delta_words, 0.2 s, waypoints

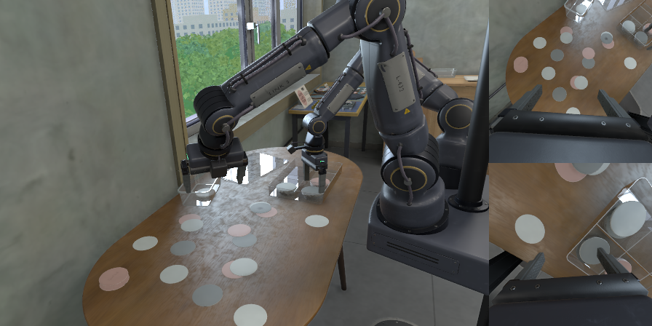R 219 558 1168, 0 100 0, -30 0 95, 104. L -90 333 732, -14 86 50, 96 0 27, 110. Base. Camera 1398, -2 37 93, 100 6 0

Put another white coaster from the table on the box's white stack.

R left 4 down 5 near 53 tipaway 0 open 6 L right 0 B500500500
